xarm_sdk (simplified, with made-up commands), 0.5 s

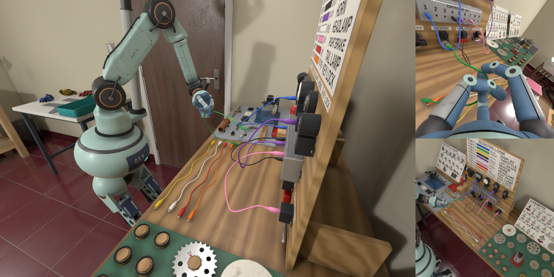R 369 132 1025, 64 -74 -21, -77 -61 -17, 13, tips 0 28 103, 7 -3 140, -7 -3 140. Base. Camera 658 -554 1305, -35 80 -48, 92 38 -4
arm.set_servo_cartesian([369.4, 131.7, 1024.7, -140.9, -74.6, -89.7])
arm.set_gripper_position(79)
arm.move_thumb(0.0, 28.5, 102.6)
arm.move_index(7.4, -2.8, 140.2)
arm.move_middle(-6.9, -2.6, 140.3)
base.move(0.0, 0.0, 0.0)

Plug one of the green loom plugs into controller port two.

arm.set_servo_cartesian([345.5, 147.0, 1014.9, -140.9, -74.6, -89.6])
arm.move_thumb(0.0, 28.4, 101.2)
arm.move_index(-7.0, -4.3, 132.0)
arm.move_middle(6.8, -4.1, 132.1)
